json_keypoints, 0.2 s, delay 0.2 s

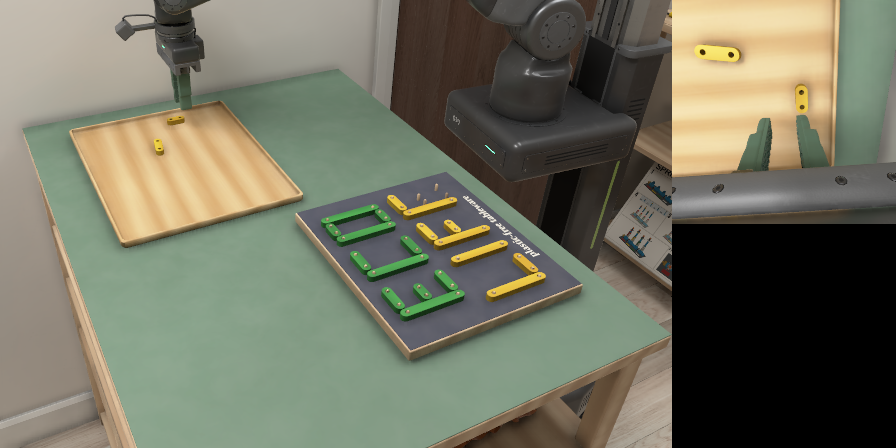R 718 -170 63, 0 0 -100, 9 -100 0, 24. Base. Camera 932 1029 654, -33 -74 -59, -92 39 3
{"arm": {"points": [718.2, -170.2, 182.6, 715.7, -148.4, 62.6, 719.8, -192.1, 62.6]}, "base": [0.0, 0.0, 0.000]}

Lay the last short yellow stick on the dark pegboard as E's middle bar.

{"arm": {"points": [731.6, -192.1, 170.7, 729.7, -170.9, 50.6, 733.7, -214.6, 50.8]}, "base": [-0.1, 0.0, 0.000]}
